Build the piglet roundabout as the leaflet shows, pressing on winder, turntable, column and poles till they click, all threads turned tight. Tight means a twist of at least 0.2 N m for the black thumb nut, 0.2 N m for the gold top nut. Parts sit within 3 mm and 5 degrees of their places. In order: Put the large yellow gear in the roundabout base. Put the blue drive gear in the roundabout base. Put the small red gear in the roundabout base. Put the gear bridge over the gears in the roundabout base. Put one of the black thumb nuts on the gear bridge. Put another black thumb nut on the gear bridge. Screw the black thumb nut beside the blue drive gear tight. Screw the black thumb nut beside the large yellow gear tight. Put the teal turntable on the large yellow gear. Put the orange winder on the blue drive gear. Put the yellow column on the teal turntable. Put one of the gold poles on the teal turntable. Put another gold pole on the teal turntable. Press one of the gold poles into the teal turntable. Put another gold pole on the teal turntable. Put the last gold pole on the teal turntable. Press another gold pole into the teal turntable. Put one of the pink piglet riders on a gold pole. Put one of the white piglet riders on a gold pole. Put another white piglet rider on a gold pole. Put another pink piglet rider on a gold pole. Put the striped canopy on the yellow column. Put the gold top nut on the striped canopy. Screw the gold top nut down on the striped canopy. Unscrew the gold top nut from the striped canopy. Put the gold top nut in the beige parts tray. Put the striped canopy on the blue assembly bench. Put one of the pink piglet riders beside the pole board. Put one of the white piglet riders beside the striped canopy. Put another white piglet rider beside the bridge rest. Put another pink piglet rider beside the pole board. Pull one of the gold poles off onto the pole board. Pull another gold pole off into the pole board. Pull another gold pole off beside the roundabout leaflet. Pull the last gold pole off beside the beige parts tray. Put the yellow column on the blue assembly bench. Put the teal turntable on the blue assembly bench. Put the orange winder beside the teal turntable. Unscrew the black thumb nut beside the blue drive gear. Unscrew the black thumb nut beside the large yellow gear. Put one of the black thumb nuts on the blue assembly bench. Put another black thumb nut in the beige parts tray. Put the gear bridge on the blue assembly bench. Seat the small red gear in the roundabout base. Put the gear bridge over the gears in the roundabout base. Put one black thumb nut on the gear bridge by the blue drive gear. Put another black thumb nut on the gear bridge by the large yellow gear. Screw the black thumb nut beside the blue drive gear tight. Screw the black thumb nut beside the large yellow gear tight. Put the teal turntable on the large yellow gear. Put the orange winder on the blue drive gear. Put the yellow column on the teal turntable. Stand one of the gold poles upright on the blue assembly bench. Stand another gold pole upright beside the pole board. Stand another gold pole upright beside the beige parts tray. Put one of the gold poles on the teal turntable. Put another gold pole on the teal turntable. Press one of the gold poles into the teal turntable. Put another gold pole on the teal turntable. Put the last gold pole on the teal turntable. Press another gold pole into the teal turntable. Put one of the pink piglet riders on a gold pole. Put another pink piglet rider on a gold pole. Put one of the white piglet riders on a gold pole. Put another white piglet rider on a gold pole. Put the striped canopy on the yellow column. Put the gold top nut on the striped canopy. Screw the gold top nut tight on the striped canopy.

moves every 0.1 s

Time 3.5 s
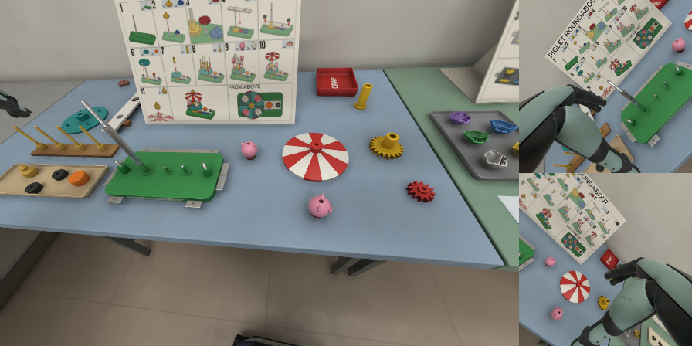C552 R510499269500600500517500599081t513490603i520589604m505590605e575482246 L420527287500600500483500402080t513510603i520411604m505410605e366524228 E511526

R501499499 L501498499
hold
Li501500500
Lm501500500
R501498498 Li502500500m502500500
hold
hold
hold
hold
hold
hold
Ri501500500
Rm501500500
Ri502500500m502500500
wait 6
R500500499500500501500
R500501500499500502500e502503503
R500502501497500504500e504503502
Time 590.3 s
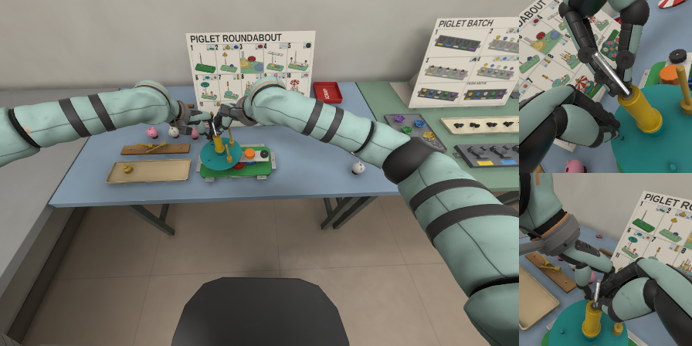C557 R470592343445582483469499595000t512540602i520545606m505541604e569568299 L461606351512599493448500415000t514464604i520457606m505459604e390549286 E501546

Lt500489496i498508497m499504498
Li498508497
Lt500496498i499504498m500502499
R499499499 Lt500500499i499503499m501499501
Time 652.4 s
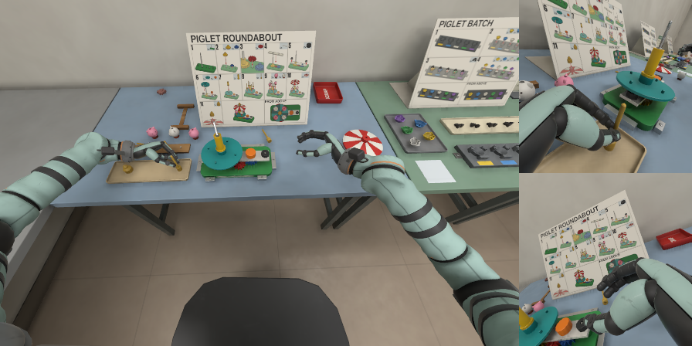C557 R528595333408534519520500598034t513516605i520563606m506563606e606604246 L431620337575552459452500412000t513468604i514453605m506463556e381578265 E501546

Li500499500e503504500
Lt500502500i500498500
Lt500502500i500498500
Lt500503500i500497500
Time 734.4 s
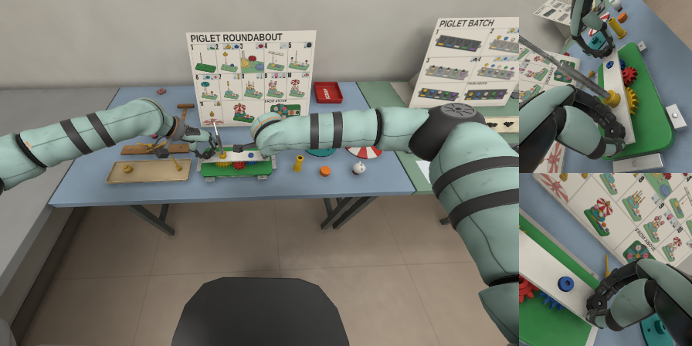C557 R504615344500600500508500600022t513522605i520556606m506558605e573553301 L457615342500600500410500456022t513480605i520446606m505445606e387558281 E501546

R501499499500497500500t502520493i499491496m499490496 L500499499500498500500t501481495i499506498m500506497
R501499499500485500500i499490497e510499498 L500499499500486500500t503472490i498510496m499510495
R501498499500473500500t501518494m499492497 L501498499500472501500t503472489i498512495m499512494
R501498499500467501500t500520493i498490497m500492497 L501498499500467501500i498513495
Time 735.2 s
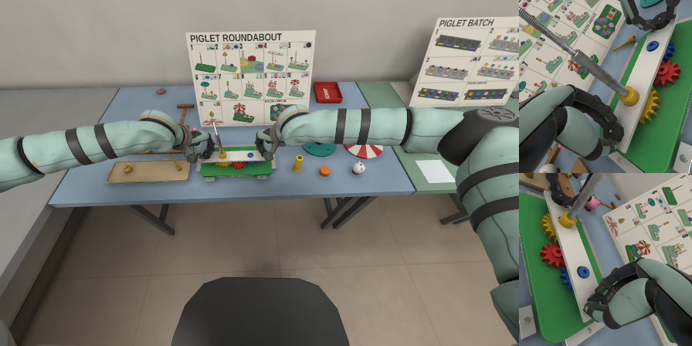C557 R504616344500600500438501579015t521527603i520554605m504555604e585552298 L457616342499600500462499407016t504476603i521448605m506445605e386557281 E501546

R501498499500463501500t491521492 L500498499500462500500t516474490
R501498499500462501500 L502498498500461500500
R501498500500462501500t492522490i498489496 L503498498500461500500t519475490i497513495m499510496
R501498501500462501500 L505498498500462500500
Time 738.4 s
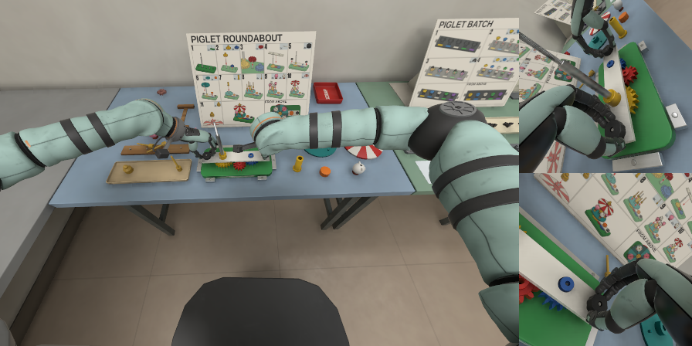C557 R504616344500600500506500600023t513521604i520556605m505557605e573553301 L457616342500600500411500454023t513479605i520443605m505443605e387557281 E501546

R501499498500460500500t501504499i499498499m500497499 L501499498500461501500t500491498i500503499m500503499
R502499498500451500500t501509498i499496499m500494498e529499492 L502498498500451500500t501490497i499505498m500504498e500507498
R502499499500447501500t500512497i499494498m500493497 L502498499501447500500t502491498i499506499
R502498499500448501500 L501498500502448500500t505490497m500505498
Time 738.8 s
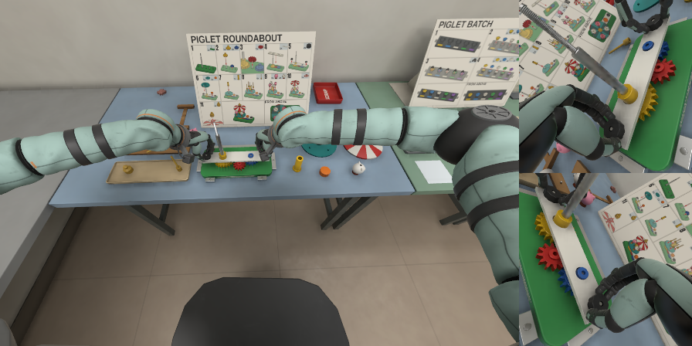C557 R504616344501600499441502580020t514523604i520555605m505556605e584552298 L457616342500600499460499408020t509476604i520444605m505444605e386558281 E501546

R502498500500451501500t499512497i499493498m500493498 L502497499502450500500
R501498501500451501500e496524499 L503497499501450500500t509490497m500503499
R501498501500448501500 L503498500500448501500t508488497i499507498m500504499
R501498500500458502500i499495499m499495498 L503498500500459502500t509488497
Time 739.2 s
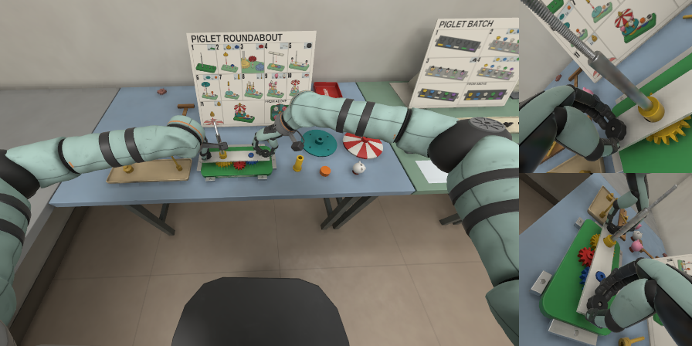C557 R504616344502600500401502517020t514522604i520554605m506555605e583559298 L457616343501600500536500407017t507475603i520444605m505446604e397563289 E501546

R500498500500479503500 L504497500500480502500t511488497i499507498
L503497500500495501500t513489497
Lm499503499
R500498500
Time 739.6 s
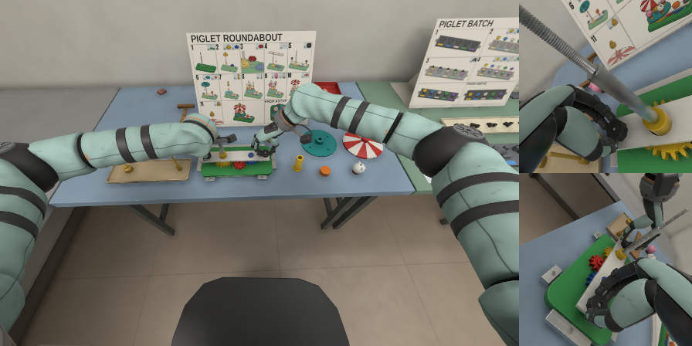C557 R504616344500600500400500498020t515522604i520554605m505555605e581562298 L456616342500600501551501414016t506474603i520445605m505447604e400563292 E501546

R500498500500502500500t498507498i500497499m500498499 L504498500500501500500t507495499i499503499m500502499
R500498500500504500500t501500500i501500500m501500500 L504498500499504500500t500501500i500501500m501500500
R501498500500517499500t500499500i500501500m500501500 L503498500499516500500i500499500m501499500
R502499500500536499500t500499500i500502500m500502500 L503498499499536500500t501502500i500498500m500498500
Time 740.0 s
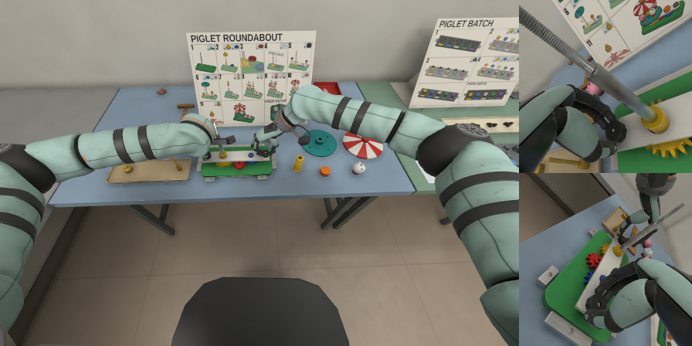C557 R504615344501600500401501511022t516520605i520555605m505555605e582560298 L457616342500600501541501409018t503477603i520445605m506446604e398563290 E501546

R501499499500547500500t500498500i499503500m499503500 L502498498499548500500t502501500i500497500m500497500
R500498497500548500500t500497500i499503500m500503500 L501498498500549500500t501502500i500497500m500497500e474491480
R500498497500548500500i499503500m500503500 L500499499500549500500t501502500m500497500
R500498499501550501500i500503500m500503500 L500500499499551499500m500498500
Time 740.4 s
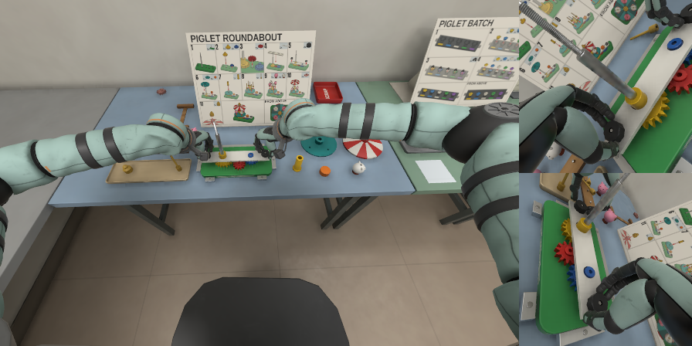C557 R504616344501600498432502574028t515518605i519558605m505559605e585551298 L457616342499600500469499405024t505479603i520441605m506442604e387560282 E501546

R500498500501552501500t499499500m500502500 L499499499499552499500t500501500
R500498500501552500500t498500500 L499497500500550499500t501501501
R500498499501545499500 L500497500500543498500t504502501i500499500m500499500
R501498499501525499500 L501497500500525498500t505502501
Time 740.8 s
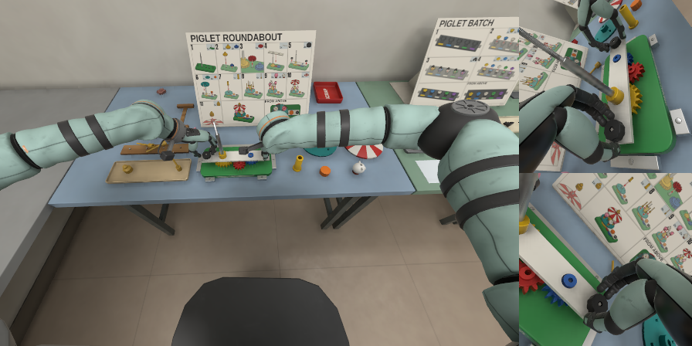C557 R504615344499600500501500600031t514517605i520560605m505561605e575552301 L457616342499600500413500450027t507480603i520441605m506441604e386557281 E501546

Rt499500500 Lt505502501i500499500m500498501
R501499498500501499500 Lt504501501i500499500
hold
hold
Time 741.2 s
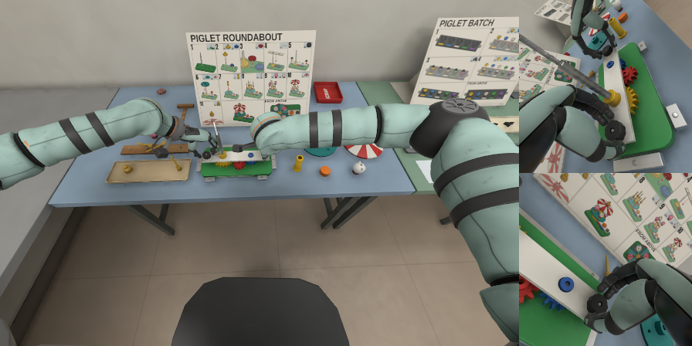C557 R504615344500600500507500600031t513517605i520560605m505561605e573552301 L457615342500600500410500456030t512482605i520439605m506439605e386558281 E501546

R501498498t500504500i500496500m500497500 Lt501496500i500503500m500504500
R502498498500500499500t500505500i500495500m500496500 L501499498t500494500i500504500m500505500
Rt500505500m500496500 Lm500505500
R501499499500496500500i500498500 L501499499t500495500i500504500m500505500
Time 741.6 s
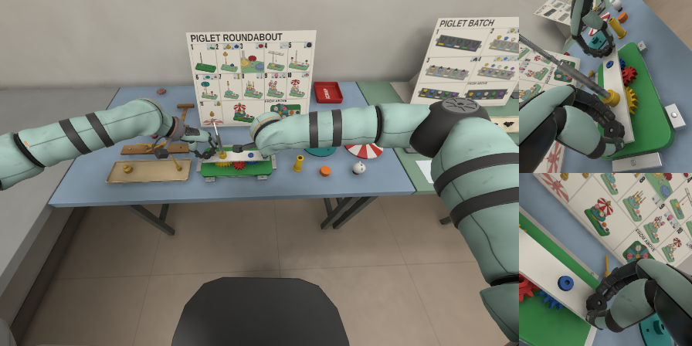C557 R504615344501600500506500600023t513522605i520557605m505557605e573551301 L457616342500600500410500456023t512478605i520443605m506443606e386558281 E501546

R501499499499477500500t500508498i500496499m500497499 Lt500501500i500504501m500501500
R501499498499457500500t501517494i499492497m500493497 Li500504500
R501499498500448501500t502525490i498488496m500488495 Lt501491498i499502499m500505498
R502499498500446501500t502526489i498486495m500487494 L501499499500498500500t502477493i498508497m499511496
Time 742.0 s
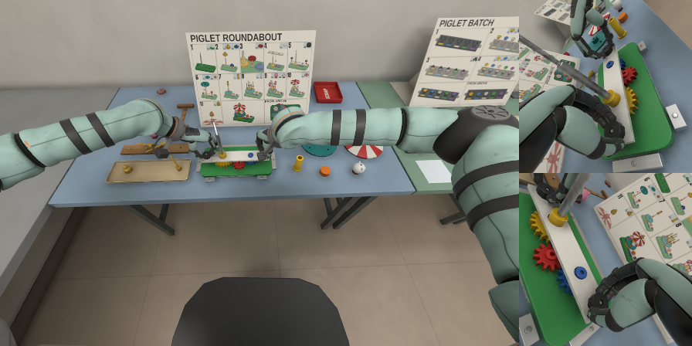C557 R504616343502600499446502584018t514525603i519556605m505557605e582553299 L457616342500600500410500456021t512478605i520445605m506445605e386558281 E501546

R502498499500448501500t502528488i498485495m500485494 L500499499500488500500t503471489i498510496m499513494
R501498500500451501500t502528487i498484494m500484493 L500498499500476500500
R501498501500451501500e494523499 L501498499500470500500t504472488i499511496m499514494
R500498500500449501500i498485495 L501498499500467500500i498512496
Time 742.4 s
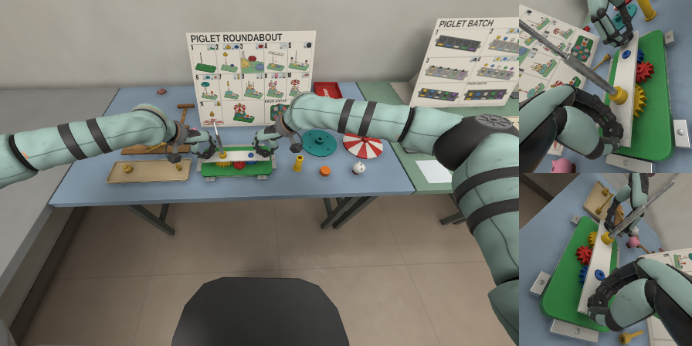C557 R504616344502600500403502523018t514525604i519555605m506556604e585556298 L457616342500600500432500427017t508475604i521446605m505444605e385556280 E501546

R500497499500462502500t501527487i499486495m499486494 L500498500500466500500t508471487i498513495m499516493
R499497499500483502500t501526489i499487496m499487495 L500498500500465500500t511468485i497514495m500518492
R499498499500496501500t500524490i499488496m499488495 L499498500500464500500t515467484m500519491
Rt499517494i498492498m499491497 L500498500500462500500
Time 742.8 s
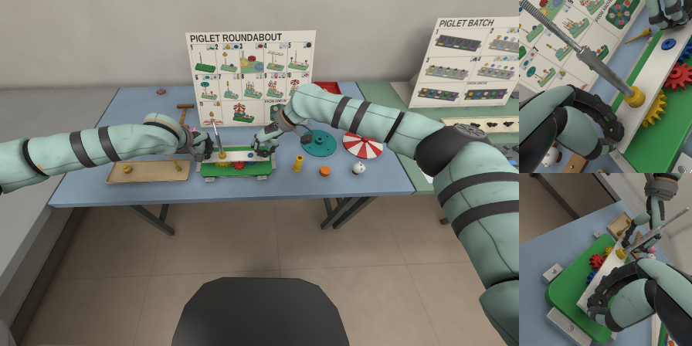C557 R504616344500600501400500498018t514525604i521555605m505556604e581561298 L457616342501600499479500402014t503473603i522447605m506446605e387558281 E501546

L501498499500461500500t517468485i496514495
Rt499519493 L502497498500461501500t519469485i496515494
Ri499491497 L503497498500462501500
Rt500522491m500491496 L505497498500463500500t513473486i497515494m499512494e529501521
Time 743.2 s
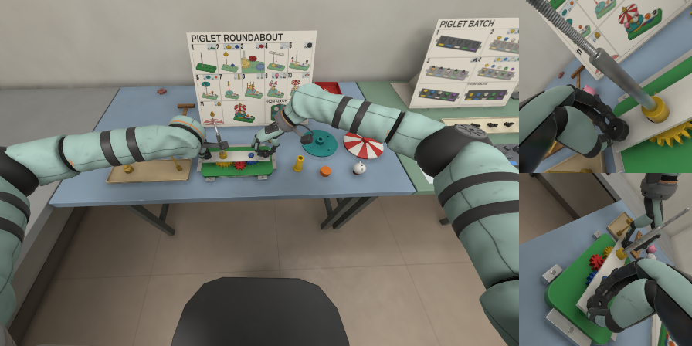C557 R505616344500600501400500498019t514523604i520554605m505555604e582561298 L456616342501600500536500407003t503466601i521447604m505453602e396561288 E501546

Rt500524491i499491497 L507496498500474500500t513472486i496517494m499513495
Rt500526490m500491496 L508497499500489501500
Rt500527489i498490497m500490496 Lt512481491i497517494
Lt513481490i498518493m502513493
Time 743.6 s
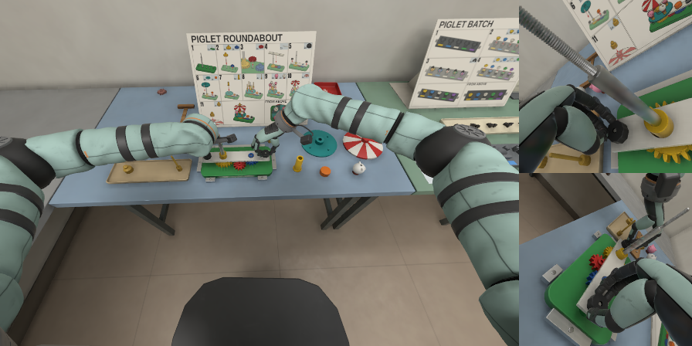C557 R504616344500600501400500498018t514523604i520554605m505555604e581561298 L456616343500600501552501414000t502459598i519448605m502453603e401561292 E501546

Rt500525490i499491497m500491496 Lt514480490i498519493
R500497499500502500500t500512497i500496499m500496499 Lt513486493i498515494m503511494
R500497499500505500500t500499500i501500500m500501500 Lt510502502i500504498m504501499
R501498499500505500500t500499500i500501500 Lt510519505i502493499m504489501
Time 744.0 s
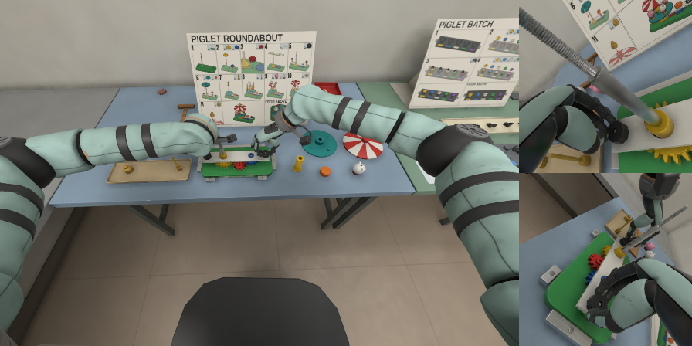C557 R504616344501600501400501503021t514521604i520554605m505556605e582561298 L456616343499600501552501414000t502460599i519447605m504452604e401561292 E501546

R501498499t500499500i500502500m500502500 Lt509524506i501490500m501486502
R502498500500516500500t500499500i499503500m500502500 Lt511528506i501490501m501487502
R502499500500538500500t500497500i500504500m500504500 Lt513527505i501495501m501493501
R502499499500548500500m500503500 L503503497499502500500t516522502i500499500m501498500
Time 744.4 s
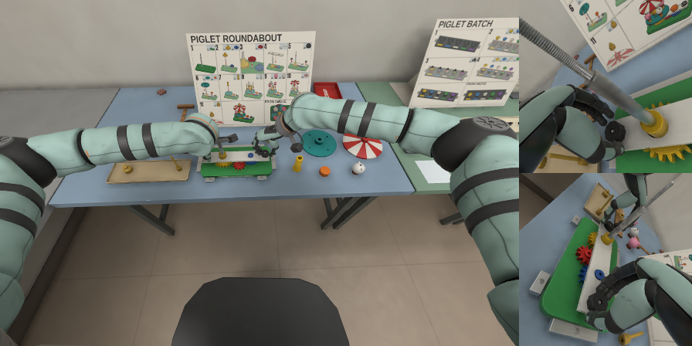C557 R504616344502600500408502540027t513519604i520559605m505559605e584557297 L457616343500600501551501414035t512486605i520438606m505438606e401561292 E501546

R500498498500548500500m500501500 L501501498499504500500t507507501
R499498497500549500500 L500498499499504499500t500496500
R499498498501551500500 L499498499t496492500
R499497500501552500500 L500498498500513500500t496493500
